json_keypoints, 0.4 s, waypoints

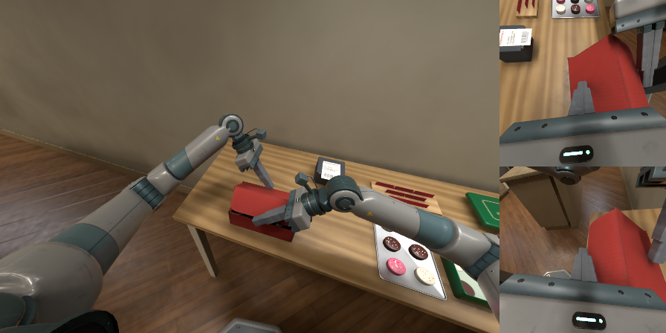R 432 39 144, -6 78 -63, 95 -15 -27, 0. L 584 15 141, -18 -55 -81, -98 15 12, 0. Base. Camera 135 13 666, 71 12 -70, 17 -99 0
{"right": {"points": [438.5, -54.5, 219.2, 422.1, 40.3, 146.8, 441.1, 37.3, 141.4]}, "left": {"points": [605.5, 81.8, 238.7, 573.7, 16.7, 142.5, 593.4, 13.8, 140.1]}, "base": [0.0, 0.0, 0.000]}

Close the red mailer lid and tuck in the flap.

{"right": {"points": [463.8, -58.8, 218.4, 459.7, 35.2, 143.2, 479.3, 32.1, 140.9]}, "left": {"points": [598.2, 82.4, 232.4, 567.2, 17.3, 136.1, 586.9, 14.2, 133.9]}, "base": [0.3, -0.4, 0.000]}
